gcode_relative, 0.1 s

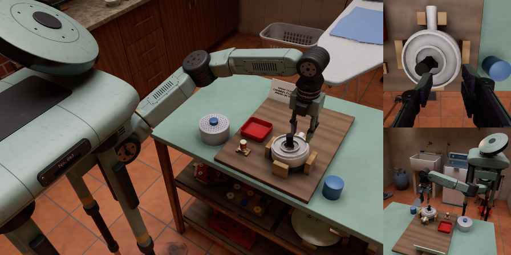R 568 -472 1006, 1 -1 -100, -4 -100 1, 40. Camera -187 -663 1696, 58 49 -66, 57 -81 -10

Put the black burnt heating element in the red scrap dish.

G91 G1 X2.2 Y6.9 Z-3.1
